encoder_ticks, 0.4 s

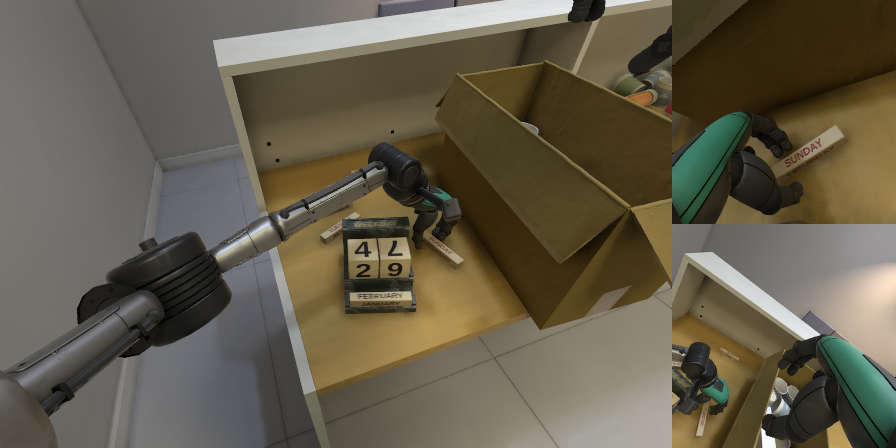R joints 102 54 -52 114 77 -75 31, 531 -116 406, 30 18 -94, 82 46 35, 57, tips 15 11 124, 23 83 125, 6 83 125, -10 40 66, -21 39 59. L joints 71 13 -60 63 54 -60 0, 653 -10 18, -3 3 -100, -75 66 4, 38, tips 15 -20 124, 24 -73 125, 6 -73 125, -10 -41 66, -21 -39 60. Torso joints 182. Base. Head 16 31. Camera 175 24 482, 70 23 -68, 27 -96 -6
3206,2663,1453,3349,2921,1198,2402,57,15,11,124,23,83,125,6,83,125,-10,40,66,-21,39,59,2858,2196,1366,2770,2658,1370,2043,38,15,-20,124,24,-73,125,6,-73,125,-10,-41,66,-21,-39,60,182,0,0,2048,2227,2406

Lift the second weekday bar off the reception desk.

3206,2663,1453,3349,2921,1198,2402,57,15,11,124,23,84,125,6,83,125,-10,40,66,-21,39,59,2858,2195,1365,2769,2658,1372,2043,29,15,-25,124,24,-69,125,6,-68,125,-10,-41,66,-21,-39,60,182,0,0,2048,2227,2406
